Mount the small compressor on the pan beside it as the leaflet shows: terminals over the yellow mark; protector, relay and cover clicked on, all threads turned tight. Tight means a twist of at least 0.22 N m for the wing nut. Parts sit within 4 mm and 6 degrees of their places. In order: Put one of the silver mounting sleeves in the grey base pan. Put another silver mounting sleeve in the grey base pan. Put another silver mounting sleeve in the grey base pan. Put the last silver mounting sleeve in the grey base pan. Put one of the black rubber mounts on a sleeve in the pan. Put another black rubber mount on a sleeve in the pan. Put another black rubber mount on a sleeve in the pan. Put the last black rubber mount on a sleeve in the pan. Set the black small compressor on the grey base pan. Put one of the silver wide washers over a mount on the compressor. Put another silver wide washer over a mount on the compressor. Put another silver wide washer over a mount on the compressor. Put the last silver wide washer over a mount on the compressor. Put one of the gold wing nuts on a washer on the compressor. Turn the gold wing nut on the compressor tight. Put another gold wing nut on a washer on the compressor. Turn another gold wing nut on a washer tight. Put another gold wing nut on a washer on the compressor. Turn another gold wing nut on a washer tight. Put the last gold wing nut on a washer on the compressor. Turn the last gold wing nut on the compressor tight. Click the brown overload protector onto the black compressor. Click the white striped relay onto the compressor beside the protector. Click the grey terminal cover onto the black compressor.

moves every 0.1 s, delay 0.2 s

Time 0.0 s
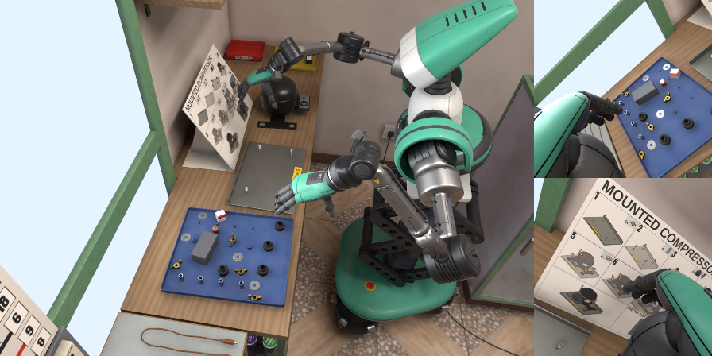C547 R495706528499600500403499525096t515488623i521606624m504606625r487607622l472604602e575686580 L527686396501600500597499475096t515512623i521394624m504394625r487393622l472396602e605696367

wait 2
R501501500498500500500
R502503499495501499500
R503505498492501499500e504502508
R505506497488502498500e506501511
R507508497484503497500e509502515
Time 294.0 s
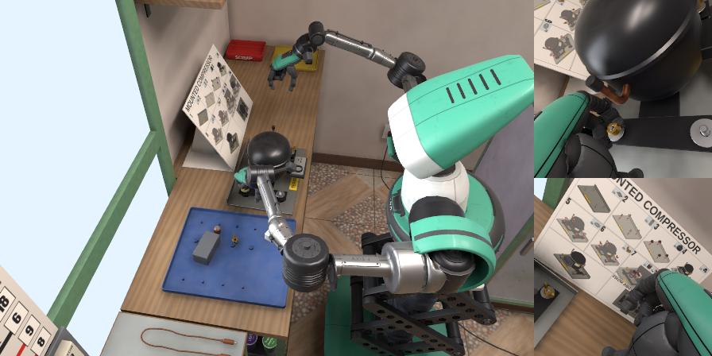C547 R515704546500600500401500513030t515516625i515578625m506544574r490540566l479539559e618685542 L494750464500600501536501407035t515484624i516411625m507457574r490460566l479461559e523688360

L494500490i499520499
Li499523499
Li499525498
Li499527497
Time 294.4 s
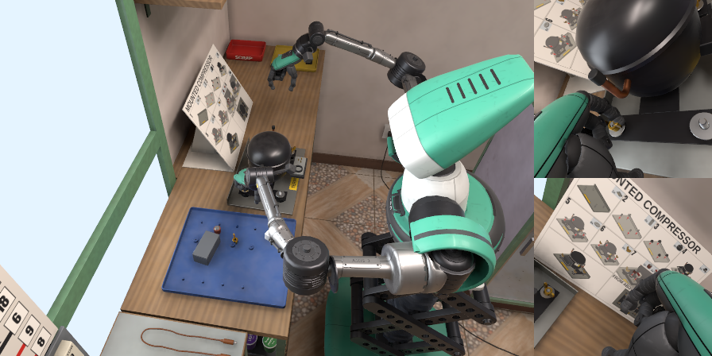C547 R515704546500600500401500513030t515516625i515578625m506544574r490540566l479539559e618685542 L493749463500600501535501406035t515484624i518411625m507457574r490460566l479461559e523688358

Li499529497
Li499530496
Li499531495
Li499531495
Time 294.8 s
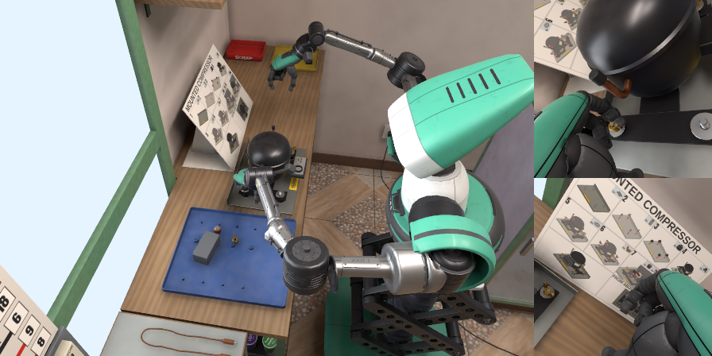C547 R515704547500600500401500513030t515516625i515578625m506544574r490540566l479539559e618685542 L493749463500600501535501406034t515484624i518414626m507457574r490460566l479461559e523688358

Li499532494
Li499533494
Li500533493
Li501534493
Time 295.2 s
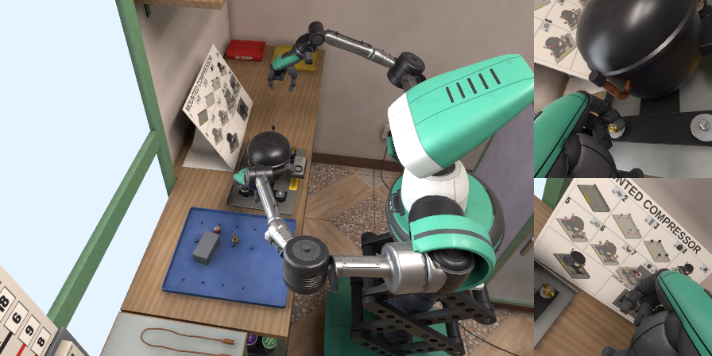C547 R515704547500600499401500513030t515516625i515578625m506544574r490540566l479539559e618685542 L493749463500600501535501406033t515484624i517416626m507457574r490460566l479461559e523688358

Li502534492
Li503535492
Lt500503500i503532492
L497500494
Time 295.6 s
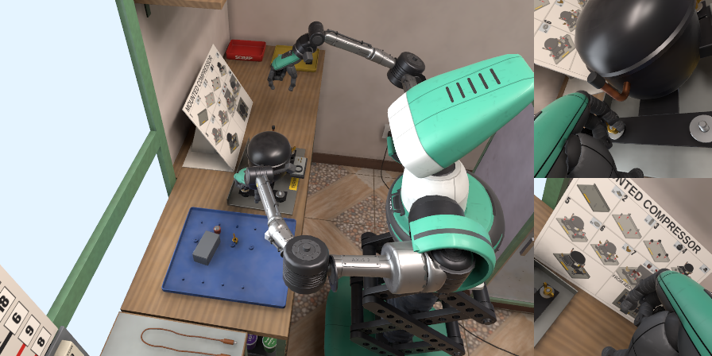C547 R515704547500600499401500513030t515516625i515578625m506544574r490540566l479539559e618685542 L494749464500600501534501406031t515484624i514418625m507457574r490460566l479461559e523688358

L501499503i502523493
L508495514i497483505
L507491511i497473507
L503487502500497500500i498474505
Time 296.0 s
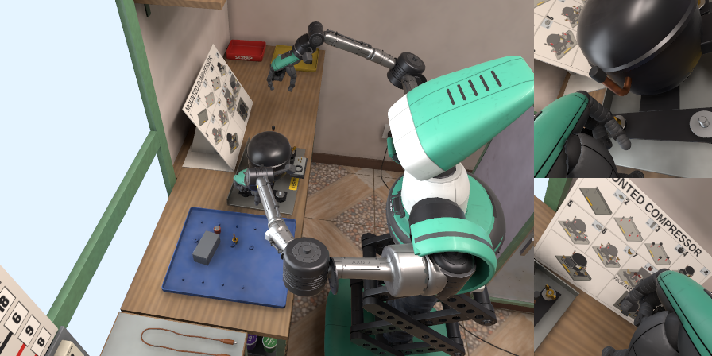C547 R515704545500600500401500513030t515516625i515578625m506544574r490540566l479539559e618685542 L494749463500600500536500407019t515486624i518449618m507457574r490460566l479461559e523688358

L499483492500494500500
L494486483500489500500i500495500e501485487
L492493477500485500500e501486483
L491500474500483500500e502489480
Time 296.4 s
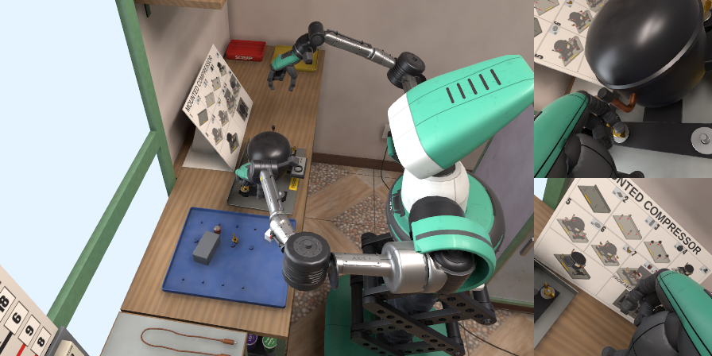C547 R515704546500600500401500513030t515516625i515578625m506544574r490540566l479539559e618685542 L495744463500600500541500409033t515487624i515421625m507457574r490460566l479461559e523685359

L491503474500482499500
L490502474500482500500
L491504474500482500500
L491504474500482500500
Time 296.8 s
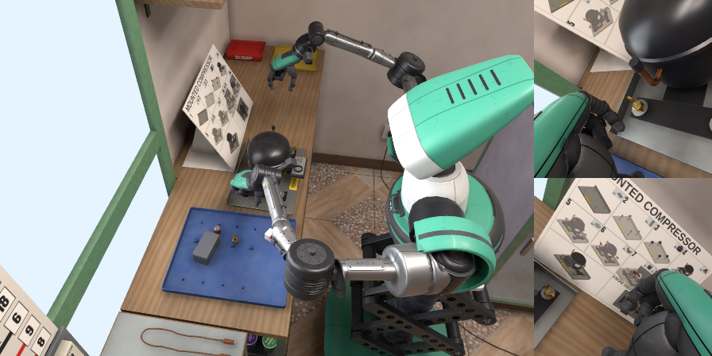C547 R515704546500600500401500513030t515516625i515578625m506544574r490540566l479539559e618685542 L491744453500600500562500421034t515487624i515420625m507457574r490460566l479461559e524681352

L490504474500482499500e502497488
L490505474499482499500e503496487
L491506474499482500500e502499490
L491506474500482500500e502501490
